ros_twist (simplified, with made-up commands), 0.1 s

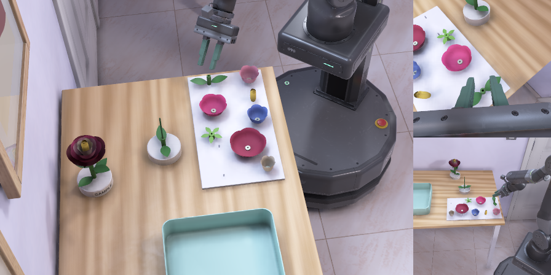R 494 -172 96, 64 5 -77, 9 -100 1, 26. Camera 1585 596 1477, -50 -36 -79, -54 84 -4

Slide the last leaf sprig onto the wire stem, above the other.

twist: {linear: {x: -0.006, y: 0.002, z: -0.073}, angular: {x: 0.00, y: 0.04, z: -0.01}}
gripper: {position: 0.026}
